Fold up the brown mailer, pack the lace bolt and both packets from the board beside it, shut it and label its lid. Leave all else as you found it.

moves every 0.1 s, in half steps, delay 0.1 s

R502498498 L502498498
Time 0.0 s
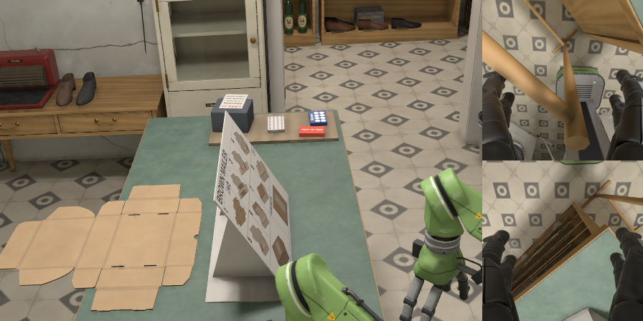C530 R577719477500600500429500430126t518426647i518574647m482574647r482426647e636672429 L514719424500600500571500570126t518574647i518426647m482426647r482574647e565668366

R502488498 L502486496
R502474498 L502466496
R502464498 L502444496e494480504
R502460500e496488502 L502428496e492474508
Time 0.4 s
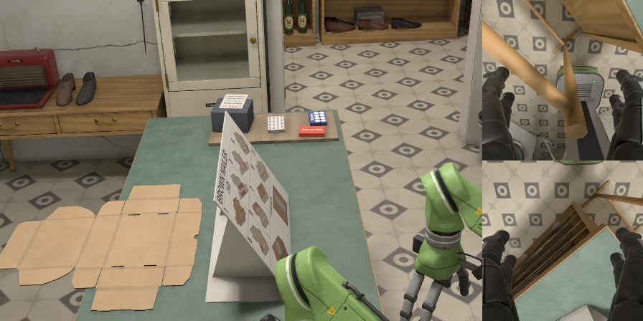C530 R578714477500600500429500430126t518426647i518574647m482574647r482426647e636669429 L515712423500600500571500570126t518574647i518426647m482426647r482574647e565666366

R502460500e494500504 L500422498e490466510
R500462500 L500424500
R500472500 L500444500e492470510
R500486498 L502472500
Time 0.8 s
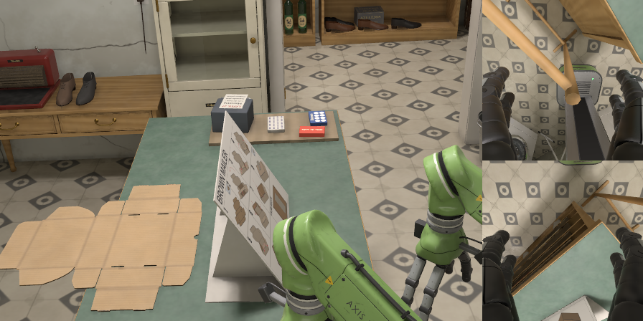C530 R577707477500600500429500430126t518426647i518574647m482574647r482426647e634667431 L514697423500600500571500570126t518574647i518426647m482426647r482574647e563658368

L502494498
hold
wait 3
R504498498 L504498498
hold
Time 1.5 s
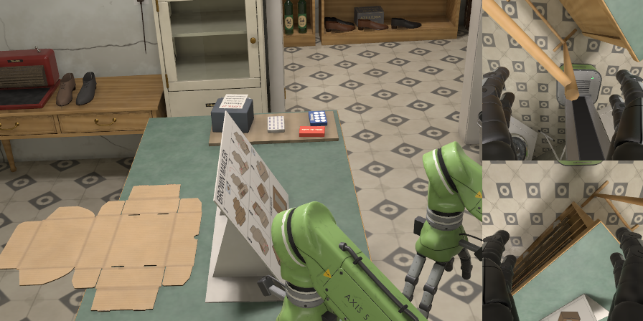C530 R578706477500600500429500430126t518426647i518574647m482574647r482426647e634667430 L515697423500600500571500570126t518574647i518426647m482426647r482574647e563658368

hold
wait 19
B500499500
B502495502
B504489503
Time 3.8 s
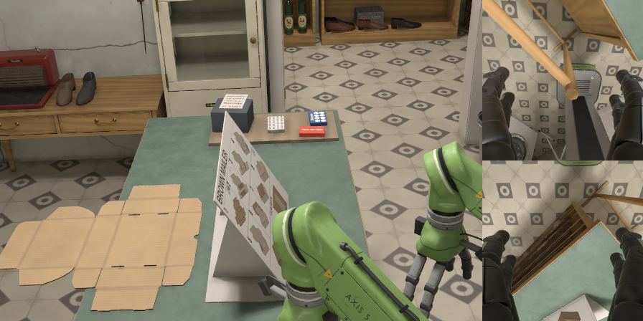C530 R578706477500600500429500430126t518426647i518574647m482574647r482426647e635667431 L515697423500600500571500570126t518574647i518426647m482426647r482574647e564658369

B506483505
B507478506
B509473508
B511469509
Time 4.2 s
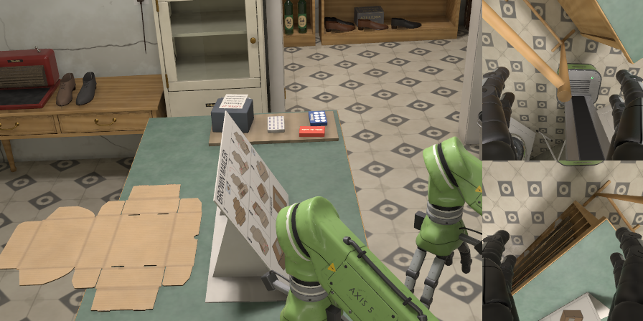C530 R579706484500600500430500428126t518426647i518574647m482574647r482426647e638667440 L517697429500600500570500572126t518574647i518426647m482426647r482574647e568658376

B512464510
B514460512
L502498500 B515455513
B517451514
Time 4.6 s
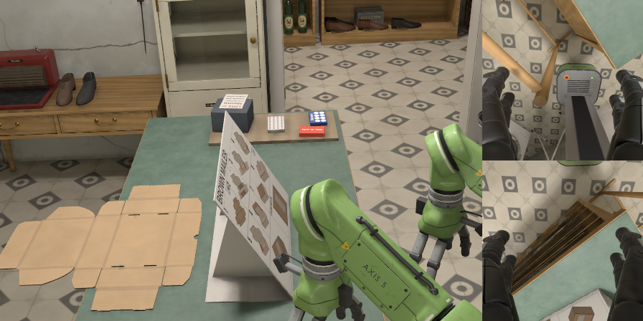C530 R583706497500600500433500426126t518426647i518574647m482574647r482426647e643667457 L523696440500600500567500574126t518574647i518426647m482426647r482574647e576658390

B518448515
B519445516
B520441517
B522438518
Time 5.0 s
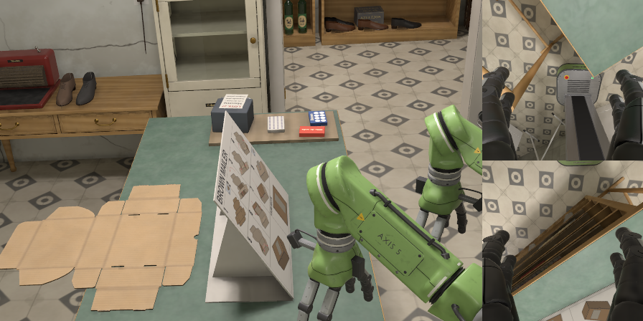C530 R588706517500600500436500423126t518426647i518574647m482574647r482426647e650667480 L530696457500600500564500577126t518574647i518426647m482426647r482574647e585658411

B522437518
B523435519
B523434519
B524433519
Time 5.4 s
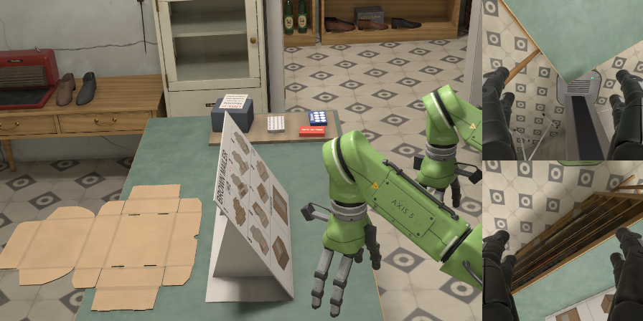C530 R592706542500600500441500419126t518426647i518574647m482574647r482426647e656667508 L538696478500600500559500580126t518574647i518426647m482426647r482574647e596658435

B524433520
B524433520
B524433520
B523433519
